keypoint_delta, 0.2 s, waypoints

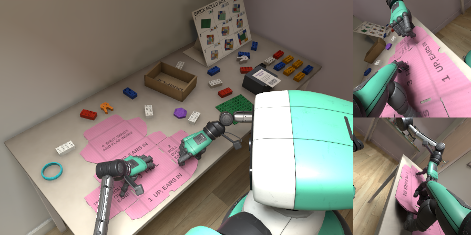R 88 919 634, -27 96 -10, -79 -28 -54, 24, tips 16 20 106, 17 73 107, 6 43 73, -10 40 65, -21 39 59. L -91 941 569, -5 100 5, -62 1 -79, 96, tips 15 29 113, 20 -122 114, 4 -124 113, -13 -122 111, -28 -117 92. Base. Camera 945, 4 73 69, 100 -5 0

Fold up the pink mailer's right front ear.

R471482459485495505504502516t501509498i501493498m500500497r500500496l501501497 L499517502500497491498503492t500491505i500505503m500503503r500500500l500499499 B500499500
